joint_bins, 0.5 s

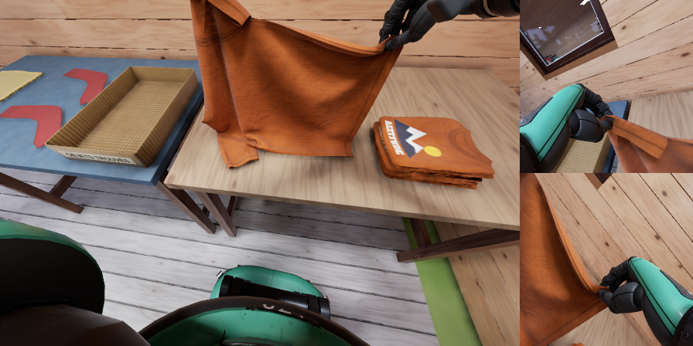R joints 116 63 -88 122 56 -55 44, 572 -144 1075, 47 2 -88, 80 41 43, 0, tips 18 46 122, 22 60 126, 4 56 124, -12 53 122, -27 55 109. L joints -18 131 57 119 66 -79 100, 557 202 1161, 48 2 -88, -76 -49 -42, 0, tips 15 -46 121, 20 -59 125, 4 -56 125, -12 -53 121, -28 -55 109. Torso joints 189. Base. Head 11 46. Camera 160 15 1220, 53 14 -84, 20 -98 -4

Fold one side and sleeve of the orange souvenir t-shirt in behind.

128 112 131 140 123 120 144 0 128 128 128 128 128 128 128 128 128 128 128 128 128 128 128 154 89 119 159 129 105 119 0 128 128 128 128 128 128 128 128 128 128 128 128 128 128 128 128 152 116 116 128 128
